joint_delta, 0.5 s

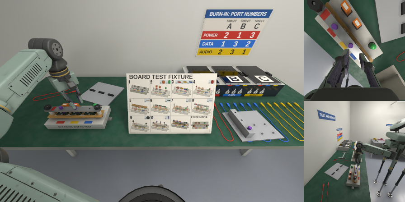R joints -80 104 80 79 78 102 127, 672 365 152, 1 2 -100, 78 -63 0, 28. Torso joints 619. Base. Head 0 41. Camera 240 0 536, 75 0 -66, 0 -100 0

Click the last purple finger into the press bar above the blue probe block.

R467529472719427469300500 B500500500
